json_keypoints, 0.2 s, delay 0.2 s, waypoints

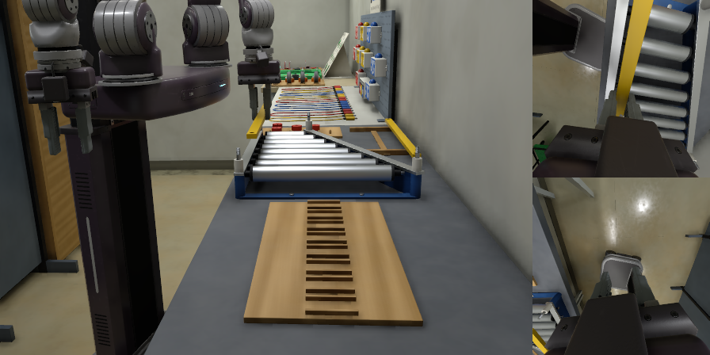R 101 -445 147, 0 0 -100, -92 -40 0, 40. L 268 18 125, 1 1 -100, 97 24 1, 19. Base. Camera 674 -1123 325, -32 91 -28, 95 32 -3
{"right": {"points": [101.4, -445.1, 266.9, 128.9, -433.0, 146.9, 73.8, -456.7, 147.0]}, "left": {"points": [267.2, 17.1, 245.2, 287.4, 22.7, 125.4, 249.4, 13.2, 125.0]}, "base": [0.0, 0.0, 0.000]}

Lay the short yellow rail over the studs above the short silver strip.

{"right": {"points": [101.8, -444.6, 267.5, 129.3, -432.4, 147.5, 74.2, -456.1, 147.4]}, "left": {"points": [233.3, -24.4, 242.6, 243.4, -22.9, 122.6, 224.0, -27.7, 122.6]}, "base": [-0.8, 0.5, 0.000]}
